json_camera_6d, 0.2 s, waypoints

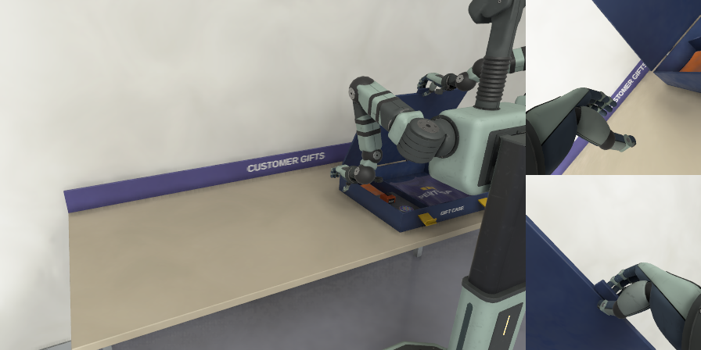R 656 -349 1636, -27 44 86, -29 -88 36, 22, tips 12 22 105, 18 56 105, 3 56 105, -11 56 102. L 306 29 1564, -16 61 77, 30 78 -56, 58, tips 12 -4 104, 17 -75 106, 3 -74 106, -10 -75 102. Base. Camera 813, -1 -92 -40
{"right": {"position": [0.656, -0.349, 1.636], "rotation": [-0.918, 0.153, -0.367, -0.293, -0.884, 0.365], "gripper": 0.022, "thumb": [0.012, 0.022, 0.105], "index": [0.018, 0.056, 0.105], "middle": [0.003, 0.056, 0.105], "ring": [-0.011, 0.056, 0.102]}, "left": {"position": [0.306, 0.029, 1.564], "rotation": [0.942, -0.142, 0.304, 0.296, 0.776, -0.556], "gripper": 0.058, "thumb": [0.012, -0.004, 0.104], "index": [0.017, -0.075, 0.106], "middle": [0.003, -0.074, 0.106], "ring": [-0.010, -0.075, 0.102]}, "base": [0.000, 0.000, 0.000]}

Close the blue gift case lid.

{"right": {"position": [0.661, -0.336, 1.626], "rotation": [-0.918, 0.155, -0.366, -0.290, -0.891, 0.350], "gripper": 0.020, "thumb": [0.013, 0.024, 0.104], "index": [0.018, 0.056, 0.105], "middle": [0.003, 0.056, 0.105], "ring": [-0.010, 0.056, 0.102]}, "left": {"position": [0.306, 0.029, 1.564], "rotation": [0.942, -0.142, 0.304, 0.297, 0.776, -0.556], "gripper": 0.058, "thumb": [0.012, -0.003, 0.104], "index": [0.017, -0.075, 0.106], "middle": [0.003, -0.074, 0.106], "ring": [-0.010, -0.075, 0.102]}, "base": [0.000, 0.000, 0.000]}
